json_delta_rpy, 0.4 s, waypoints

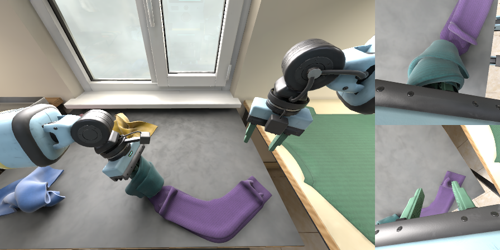R 470 -206 329, 0 0 -100, -45 -89 0, 56. L 421 132 217, -14 -39 -91, -99 13 9, 3. Base. Head 0 43. Camera 242 0 608, 73 0 -68, 0 -100 0

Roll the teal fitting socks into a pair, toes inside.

{"right": {"position": {"x": 0.0, "y": -0.1, "z": 0.0}}, "left": {"position": {"x": 3.2, "y": 56.9, "z": -8.4}, "rotation": {"roll": 14.7, "pitch": -5.7, "yaw": -7.4}, "grip": 0.04}, "base": {"forward": -0.1, "left": 0.0, "turn_left": 0.0}}
